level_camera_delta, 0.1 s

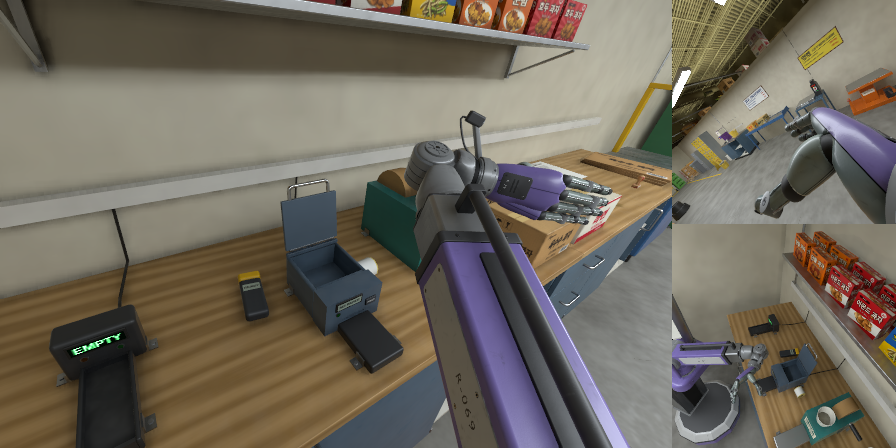R 392 177 460, 86 20 47, 49 -11 -86, 93, tips 15 -10 122, 21 103 119, 4 105 123, -13 105 119, -28 101 98. Camera 632, 4 52 85, 100 -8 0

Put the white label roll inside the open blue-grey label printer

R500500500
